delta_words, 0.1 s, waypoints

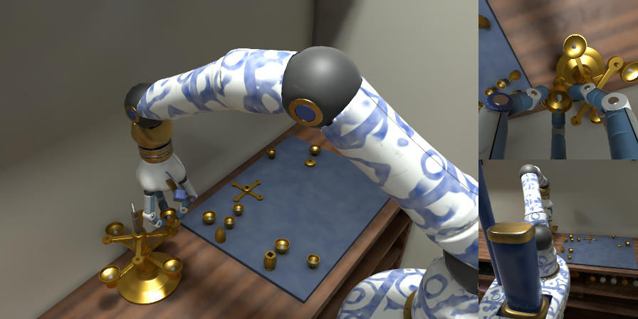R -159 612 644, 1 100 1, -100 1 -1, 29, tips 0 -22 146, 20 11 147, -19 11 146. Base. Camera 802, -2 60 80, 100 3 0

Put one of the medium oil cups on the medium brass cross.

R down 6 tipaway 0 close 15t500512496i486490493m513492494 B500500500
